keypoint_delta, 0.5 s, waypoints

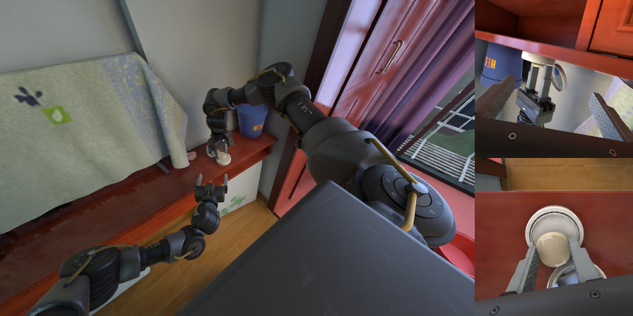R -80 576 562, 0 100 0, -62 1 -78, 41. L -106 570 415, 0 18 98, -100 0 0, 100. Camera 610, 0 73 68, 100 0 0

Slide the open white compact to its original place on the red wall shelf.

R507500486491501500510500498 L500500500500500500500499500
